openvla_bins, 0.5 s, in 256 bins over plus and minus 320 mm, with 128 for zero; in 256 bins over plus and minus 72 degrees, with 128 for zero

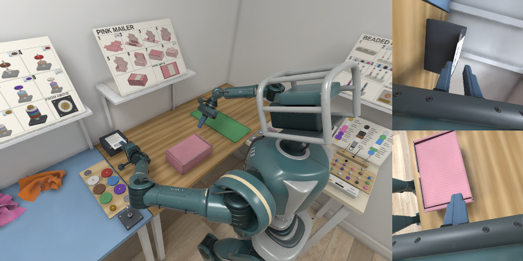R 21 -27 1127, -46 86 21, -68 -50 54, 0. L -397 80 1071, -70 -35 63, -8 -83 -55, 22. Base. Camera 1663, 5 -76 -65

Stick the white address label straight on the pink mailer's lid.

128 128 128 128 128 128 0 127 130 130 128 128 128 52 128 128 128
